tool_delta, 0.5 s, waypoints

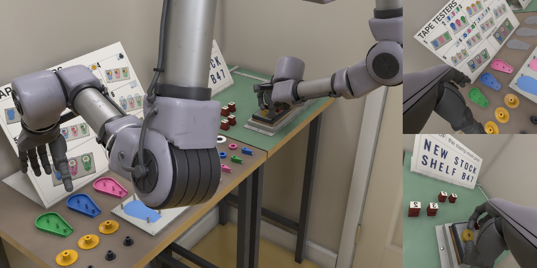R 181 662 1231, -4 99 11, -14 -11 98, 11, tips 12 28 109, 22 61 110, 5 45 64, -12 43 56, -28 40 51. L -296 540 754, 13 98 -14, 53 -19 -83, 96, tips 15 12 123, 26 -105 124, 5 -106 125, -16 -106 122, -40 -102 103. Base. Camera 708, -1 51 86, 100 2 0

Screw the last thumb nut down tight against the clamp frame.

R497498502499496534489t508521489i498479486m500500499r500500500l500500500 L500500501500500500500 B500499500
